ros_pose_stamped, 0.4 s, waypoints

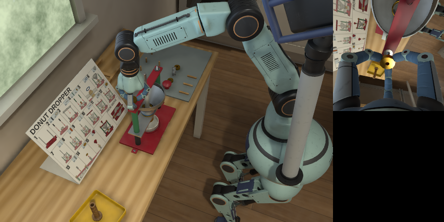R 479 207 267, 0 1 -100, -98 19 0, 26, tips 0 -23 132, 17 9 132, -18 9 132. Base. Camera 86 862 1120, 24 -60 -77, -93 -37 0
pose: {position: {x: 0.4789, y: 0.2068, z: 0.2675}, orientation: {x: -0.637, y: 0.771, z: 0.005, w: 0.004}}
gripper: {position: 0.0259}
thumb: {thumb_x: 0.0000, thumb_y: -0.0233, thumb_z: 0.1318}
index: {index_x: 0.0173, index_y: 0.0089, index_z: 0.1318}
middle: {middle_x: -0.0175, middle_y: 0.0095, middle_z: 0.1316}
base: {forward: 0.0000, left: 0.0000, turn_left: 0.000}

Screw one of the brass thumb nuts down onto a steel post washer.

pose: {position: {x: 0.4789, y: 0.2068, z: 0.2575}, orientation: {x: -0.636, y: 0.771, z: 0.005, w: 0.006}}
gripper: {position: 0.0116}
thumb: {thumb_x: 0.0000, thumb_y: -0.0168, thumb_z: 0.1287}
index: {index_x: 0.0083, index_y: 0.0031, index_z: 0.1259}
middle: {middle_x: -0.0078, middle_y: 0.0044, middle_z: 0.1258}
base: {forward: -0.0003, left: 0.0004, turn_left: 0.000}
